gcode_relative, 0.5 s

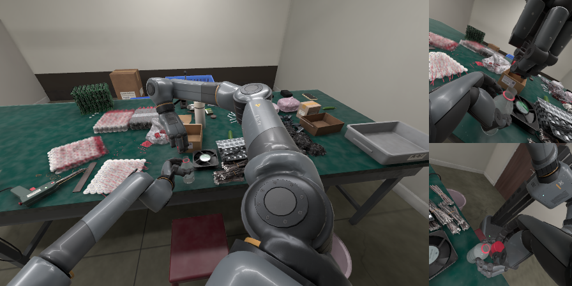R 499 -412 935, 3 -1 -100, -91 42 -3, 19, tips 16 28 123, 25 64 125, 6 62 124, -13 42 57. L 488 -413 836, -14 -87 -48, -99 16 0, 42, tips 17 -15 124, 26 -73 124, 6 -76 125, -15 -71 121. Camera 100 -71 1337, 46 -65 -60, -82 -58 0

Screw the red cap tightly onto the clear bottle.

T1 G91 G1 X-11.5 Y-1.6 Z-8.3 A-7.1 B-6.6 C16.7 S3.8
T2 G91 G1 X0.0 Y0.0 Z0.0 A0.0 B0.0 C0.0 S27.5
